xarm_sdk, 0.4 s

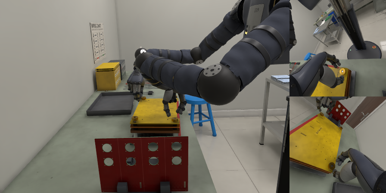R 563 -232 108, 2 -1 -100, 23 97 0, 24, tips 16 32 123, 19 75 126, 6 66 124, -10 40 64, -21 39 58. L 409 53 133, 0 0 -100, 82 57 0, 34, tips 16 -22 124, 24 -71 125, 6 -71 125, -10 -40 66, -21 -39 60. Base. Camera 456 883 448, 7 -95 -29, -100 -6 -5
right.set_servo_cartesian([562.8, -232.1, 108.3, -180.0, 1.1, 166.5])
right.set_gripper_position(210)
right.move_thumb(15.7, 31.7, 122.8)
right.move_index(19.0, 75.0, 125.9)
right.move_middle(6.0, 65.9, 124.0)
right.move_ring(-9.7, 40.1, 64.2)
right.move_little(-21.2, 39.4, 58.0)
left.set_servo_cartesian([409.1, 53.2, 132.6, 180.0, -0.2, 124.7])
left.set_gripper_position(303)
left.move_thumb(15.7, -22.0, 124.0)
left.move_index(23.8, -71.1, 125.3)
left.move_middle(6.2, -71.2, 125.1)
left.move_ring(-9.8, -40.1, 66.2)
left.move_little(-21.3, -39.1, 59.8)
base.move(0.0, 0.0, 0.0)

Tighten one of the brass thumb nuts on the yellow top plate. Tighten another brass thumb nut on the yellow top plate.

right.set_servo_cartesian([552.0, -229.0, 108.1, -180.1, 0.1, 170.5])
right.set_gripper_position(0)
right.move_thumb(19.7, 67.7, 104.8)
right.move_index(21.1, 45.4, 117.4)
right.move_middle(4.8, 45.4, 115.8)
right.move_ring(-9.7, 40.0, 60.2)
right.move_little(-20.3, 40.4, 54.8)
left.set_servo_cartesian([405.9, 53.5, 134.1, 179.8, -0.1, 124.7])
left.set_gripper_position(304)
left.move_thumb(15.5, -22.1, 124.0)
left.move_index(24.5, -71.4, 125.7)
left.move_middle(6.3, -71.9, 124.8)
left.move_ring(-9.9, -39.8, 65.9)
left.move_little(-21.1, -39.2, 59.9)
base.move(-0.5, 0.0, 0.0)
